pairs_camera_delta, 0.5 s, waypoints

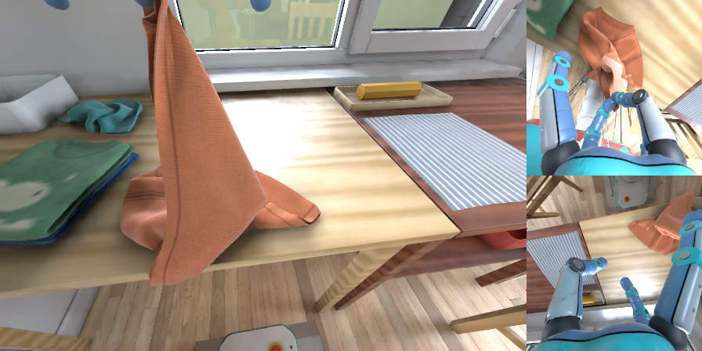R 145 -163 97, 0 71 70, -68 -52 53, 31, tips 0 -22 123, 96 0 108, 0 22 123, -96 0 108. L -80 -130 134, 0 71 70, 12 -70 71, 0, tips 0 4 120, 76 0 122, 0 -5 118, -78 0 121. Base. Head -8 45. Camera 253, 0 -71 -71

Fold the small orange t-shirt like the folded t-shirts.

R: position x=-2 y=+15 z=+18 rotation rx=+0.1 ry=-5.3 rz=-5.3 grip=+9 thumb thumb_x=+0 thumb_y=-5 thumb_z=+0 index index_x=+0 index_y=+0 index_z=+0 middle middle_x=+0 middle_y=+4 middle_z=+0 ring ring_x=+0 ring_y=+0 ring_z=+0 | L: position x=-11 y=-2 z=+51 rotation rx=+0.4 ry=+0.0 rz=+0.0 thumb thumb_x=+0 thumb_y=-22 thumb_z=-20 index index_x=+0 index_y=+0 index_z=+0 middle middle_x=+0 middle_y=+29 middle_z=-28 ring ring_x=+0 ring_y=+0 ring_z=+0 | head pan=-0.1 tilt=-0.1
